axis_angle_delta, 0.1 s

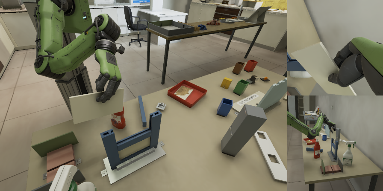R 450 -550 1245, -37 -47 -80, 76 -65 3, 3, tips 15 36 125, 23 55 126, 6 53 125, -10 42 57. Base. Camera 640 -846 1517, -14 76 -63, 98 19 1

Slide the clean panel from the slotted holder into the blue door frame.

position: 0.0 0.0 0.0; rotation: -0.82 0.24 -0.52 0.1; gripper: 0.0; thumb: -0.1 0.7 -0.2; index: -0.1 -0.3 -0.1; middle: 0.0 -0.5 -0.2; ring: 0.0 -0.1 0.0
base: 0.0 0.0 4.8
